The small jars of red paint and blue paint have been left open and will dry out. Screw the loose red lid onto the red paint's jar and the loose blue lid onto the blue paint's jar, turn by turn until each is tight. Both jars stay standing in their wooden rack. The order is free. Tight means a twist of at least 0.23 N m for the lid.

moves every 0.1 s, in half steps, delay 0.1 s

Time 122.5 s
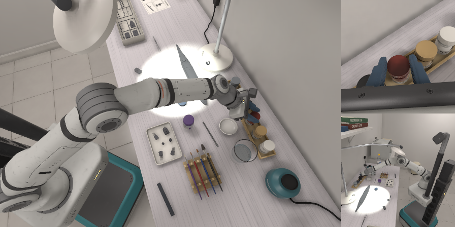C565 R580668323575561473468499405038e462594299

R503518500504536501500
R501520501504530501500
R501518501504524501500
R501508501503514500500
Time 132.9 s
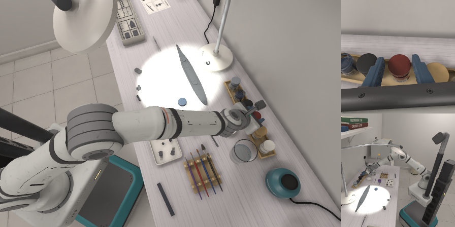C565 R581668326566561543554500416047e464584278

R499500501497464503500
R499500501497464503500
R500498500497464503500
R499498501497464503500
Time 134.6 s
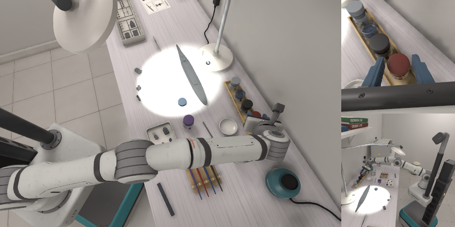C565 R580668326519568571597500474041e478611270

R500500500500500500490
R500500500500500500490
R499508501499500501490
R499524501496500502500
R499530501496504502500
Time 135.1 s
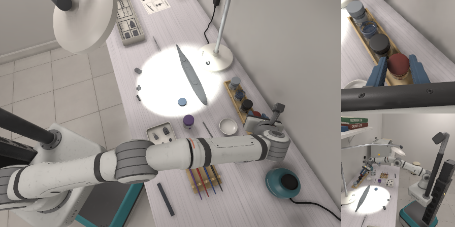C565 R580668326519568571597500474038e478611271

R500530503499514501500
R500530503499524501500
R500530503499532501500
R503530503501536501500
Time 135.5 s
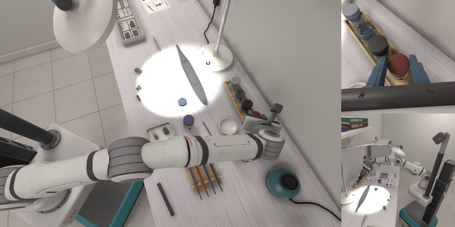C565 R580668326529567569592499462038e474600271

R503530503501536501500
R501530501501536501500
R501530501501538501500
R501530501501538501500
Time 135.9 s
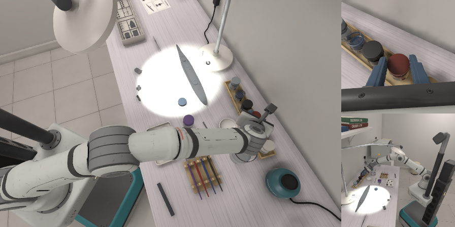C565 R580668326546564561581499441038e470592273

R501530501501536501500
R503530503501536501500
R503530503501538501500
R501530501501538501500
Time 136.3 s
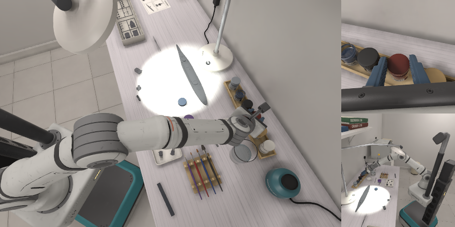C565 R581668325562562548561499421038e465585277

R501530501501536501500
R501530501502536504500
R501530501502538504500
R501532501502538504500
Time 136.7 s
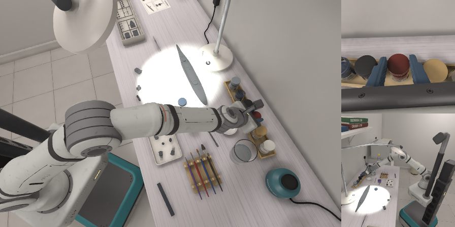C565 R581668325574561529537499407038e462583282

R501534501502538504500
R501536501500536506500
R501538501502536507500
R503542500503538506500
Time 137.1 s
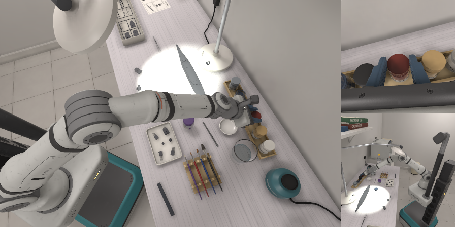C565 R581668324579561504506499400038e461585290

R503544500503538506500
R501546499503538508500
R503548497503538508500
R503550497503538508500
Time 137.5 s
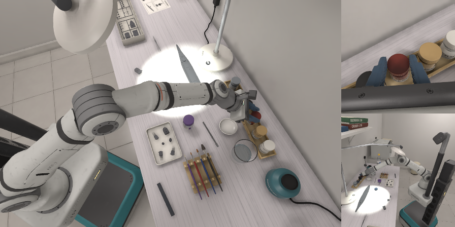C565 R580669324578560485482500402038e461589295

R504552496504538507500
R503552494504538507500
R504552493503540508500
R504552493503538508500
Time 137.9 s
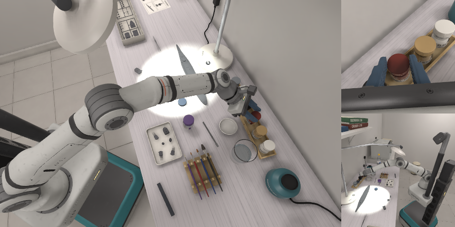C565 R580669324571560463453501412038e464602303

R503552491503530508500
R503552491504520507500
hold
hold
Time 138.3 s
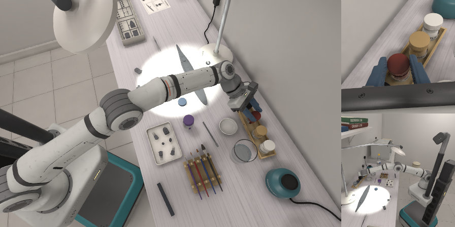C565 R580669324563561452438502421039e466611306

R503534494500504506500
R501520496
R501510499499502504500
R501504499497502503510
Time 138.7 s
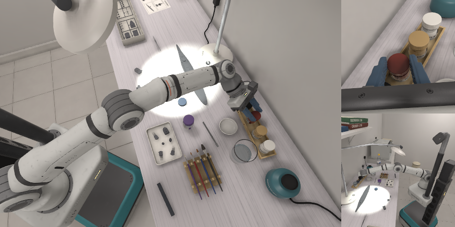C565 R580669324563561451437501422038e466612306

R500504497499500501509
R500504497
hold
hold
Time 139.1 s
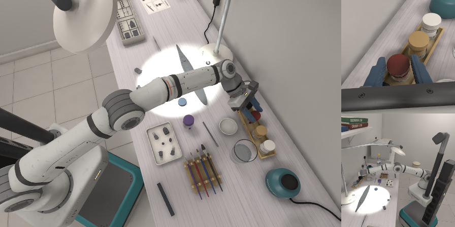C565 R580669324562561450437500422047e466612306

hold
hold
hold
R492470506499498501500
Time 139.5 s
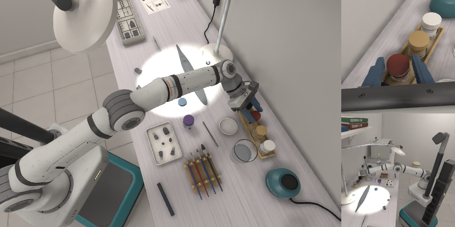C565 R580669324562561450437500422047e466612306

R483442506497494506515
R474438489498484511500
R471456470496476519500
R468472461496472521500
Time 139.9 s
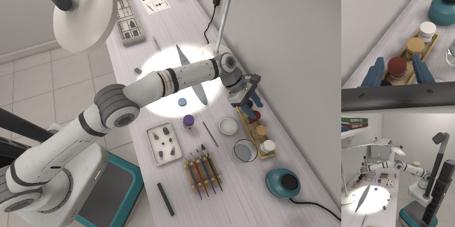C565 R576659323562564454444495417058e461595302

R465484467498468520500
R462492473501468517500
R457494479503466514500
R454500487503466511500
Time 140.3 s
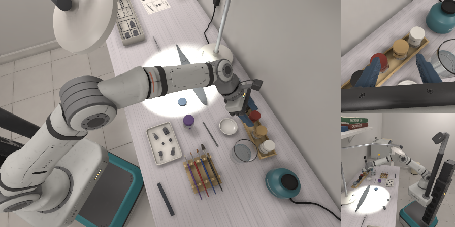C565 R568656316562572469467488406062e453576292

R453500494505466510500
R452502501506464508500
R449502507506464505500
R447504516506464503500
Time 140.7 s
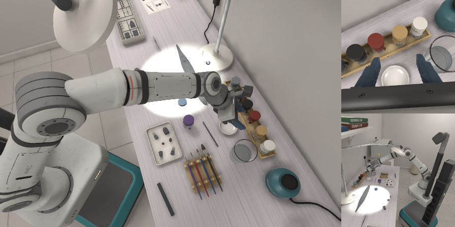C565 R558656315563577489494491401062e445565285

R446506523506464500500
R443506529507466498500
R440508534508466497500
R438508540508464497500
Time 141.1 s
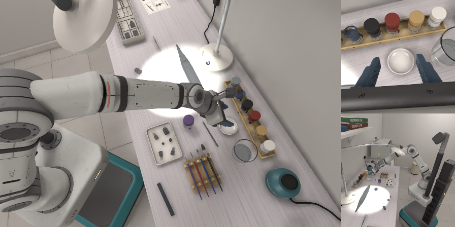C565 R547656320564577507517495402062e439559282

R435508543508464494500
R431510547508464491500
R427512552508466491500
R425512553510466490500
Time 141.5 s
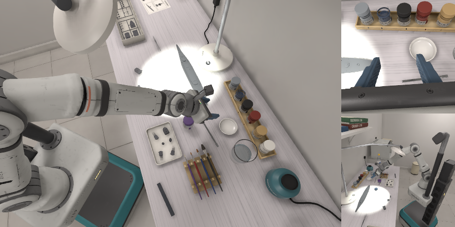C565 R533658329562573529543500410062e432554280

R422514553510466490500
R422516553508468488500
R424518552508470488500
R436522542510476490500
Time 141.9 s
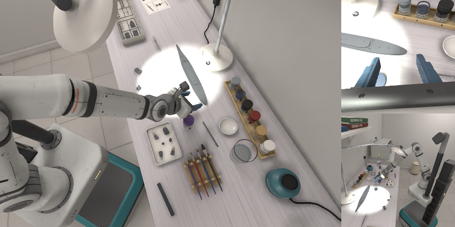C565 R517660340558565549564501423062e428552281

R451522528507482493500
R474516516504490496500
R492506506501496499500
R500500500
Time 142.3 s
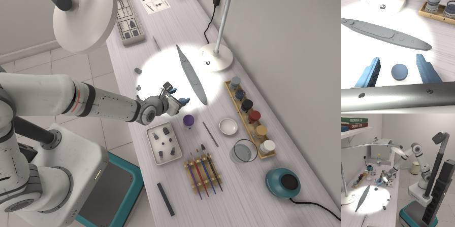C565 R506665347554559560574500433062e428553284

hold
R500504500500500500494
R504526504
R509550508
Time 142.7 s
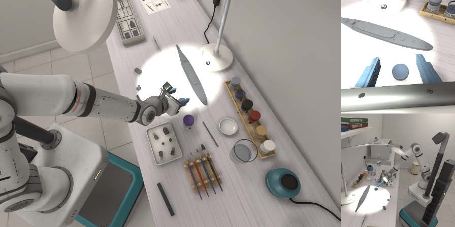C565 R506665347554559560574500433056e430554285

R510558510
R507552504
R503540500
R500528500
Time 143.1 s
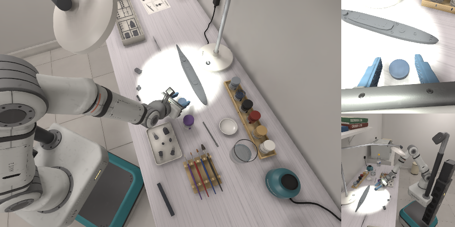C565 R508676349554559560574500433056e436559289

R500514500
hold
hold
R500500500500500500460
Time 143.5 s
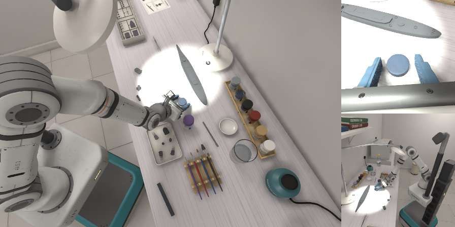C565 R508680349554559560574500433056e439562290

R500500500500500500460
R500500500500500500460
R500498500500500500460
R500498500500500500461
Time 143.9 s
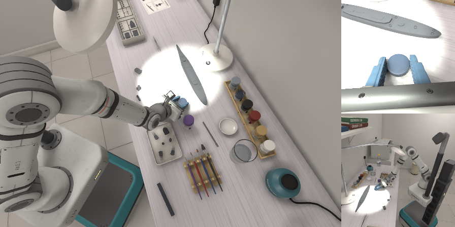C565 R508680349554559560574500433039e439562290

hold
hold
hold
R501470501
R507440498501500499500
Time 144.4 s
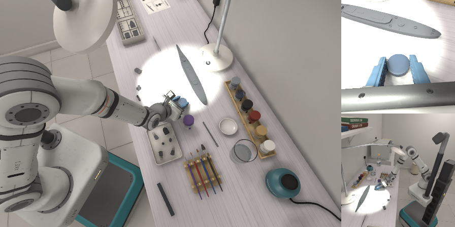C565 R508679349554559560574500433039e439562290

R524426495506496497500
R547426494511494497500
R566438491514490497500
R579452489516484498500
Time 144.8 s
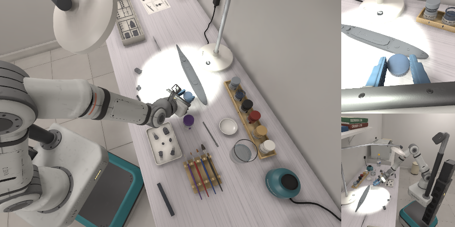C565 R518662348553553566577503436039e435556283

R587468489514480500500
R590478489511478500500
R589484487508476500500
R590490486503474500500
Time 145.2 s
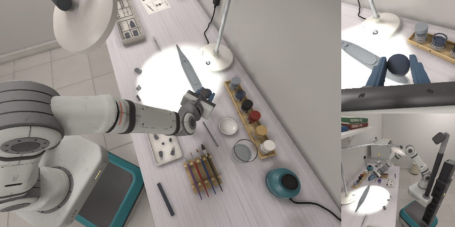C565 R535657346543547577585508448039e444562279

R590496486497472500500
R589500485490472499500
R586506482483474498500
R579508483481478496500
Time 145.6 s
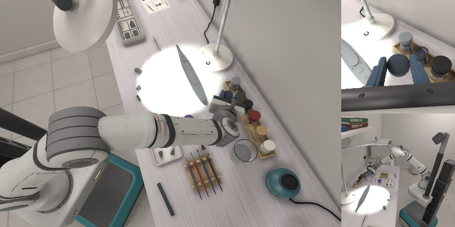C565 R555656343526550583594506467039e459576275

R566514485483484495500
R549516491486490495500
R525508496490496496500
hold
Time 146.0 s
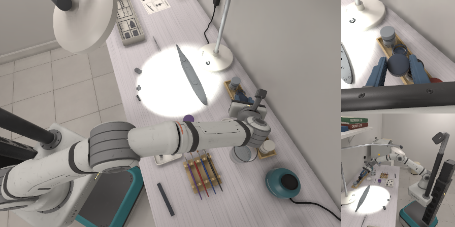C565 R568660340518559579597500477039e471594275

R500498500
hold
R500500503
R503498520
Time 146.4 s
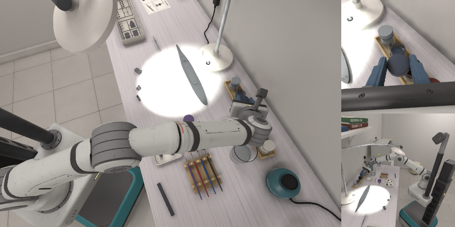C565 R568660340518559578597500477039e471594275

R507498539
R510504551
R510506551
R508516544
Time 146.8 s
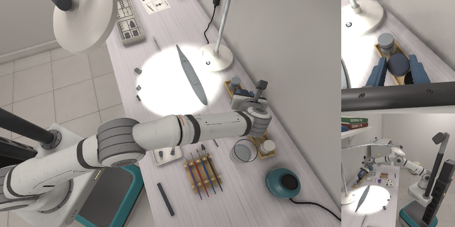C565 R570660350518560578597500477039e472600280

R507526534
R505528518
R502526507
R499520501
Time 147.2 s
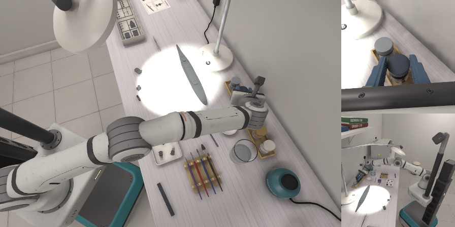C565 R571665354518559578597500477039e473605283

R500516500
hold
hold
R500516500
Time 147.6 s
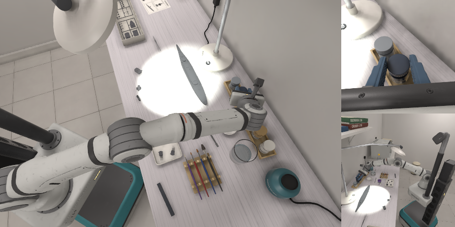C565 R571666355518558579597500477039e474606283

hold
hold
R500508500
R500500500
R499498501
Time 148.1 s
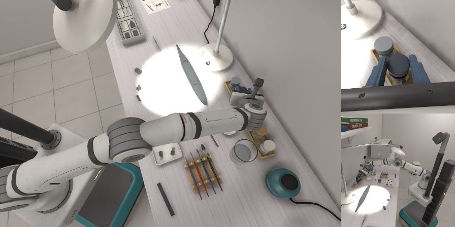C565 R571666355518558579597500477039e474606283

R499496501
R499500501
R500504500
R500510500
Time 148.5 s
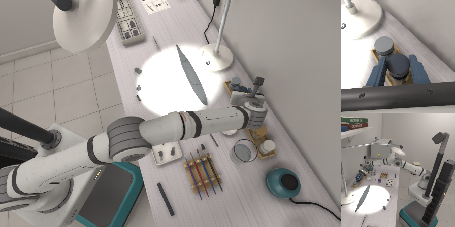C565 R571666355518559578597500477039e474606283

R500510500
R500508500
R500504500
hold
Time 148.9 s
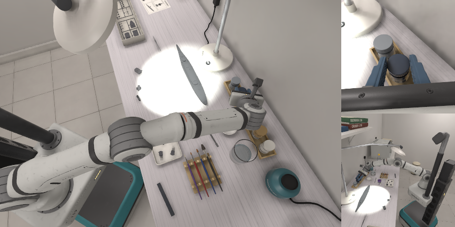C565 R571668355518559579597500477039e474606283

hold
R500518500497500500500
R499528501496500502500
R501530501494508503500
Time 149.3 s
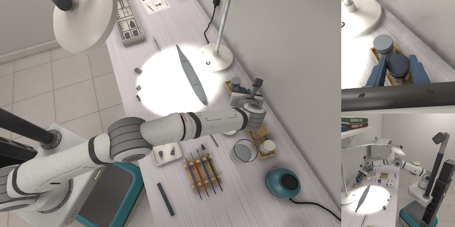C565 R571668355519559579597500477039e474607283

R501530501494520503500
R500530503496530502500
R501530501496534502500
R503530503496536504500
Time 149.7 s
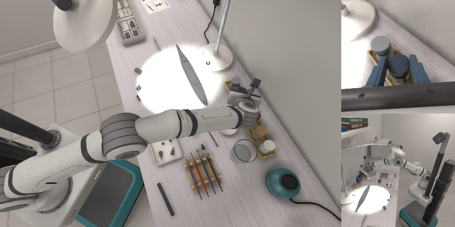C565 R571668355531559575592499461039e470597284

R503530503496538504500
R500530503497538503500
R500530503497538503500
R502530504497538506500
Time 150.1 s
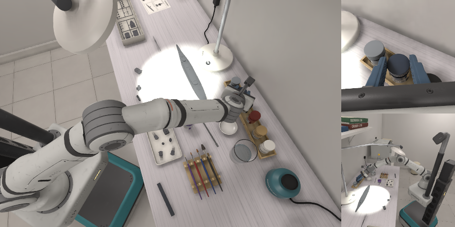C565 R571668354551559563578499437039e464589288

R502530504499538504500
R500530503499538504500
R500530503499538504500
R500530503502538504500
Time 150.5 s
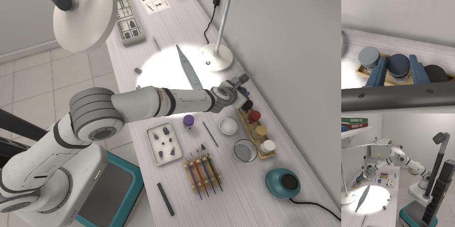C565 R572668354566559545557499418039e460585293

R500530503502538504500
R500530503502536504500
R500530503502536504500
R500530503502538504500
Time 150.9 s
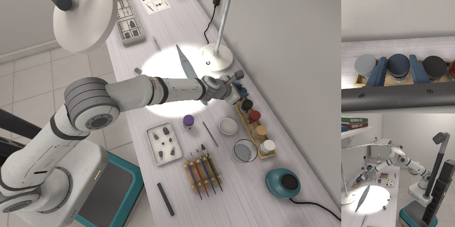C565 R572668353576559528535499406039e457585298

R501530501502538504500
R501530501503538506500
R501530501503538506500
R501530501503536506500
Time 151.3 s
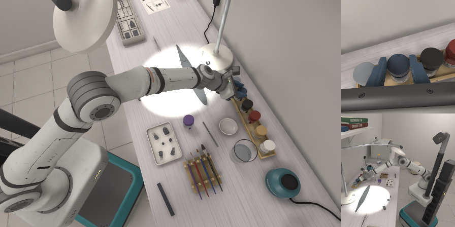C565 R572669352581559502503499400039e456591306

R501530501503536506500
R501530501504538504500
R501530501504538504500
R501530501504532504500
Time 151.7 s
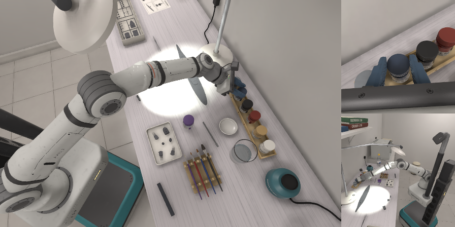C565 R571669352579559482478499402039e456598311

R501528501504524504500
R501516501504512501500
R502506504503504500510
R502502504503500500508
